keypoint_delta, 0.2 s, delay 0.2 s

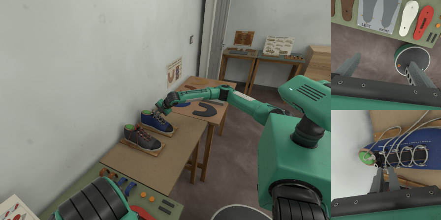R -78 677 997, -57 76 29, 67 64 -37, 12. L -102 449 117, 0 100 0, 40 0 91, 110. Base. Camera 817, -1 54 84, 100 2 0

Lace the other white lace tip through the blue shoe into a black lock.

R494501490 L499500500 B500500500
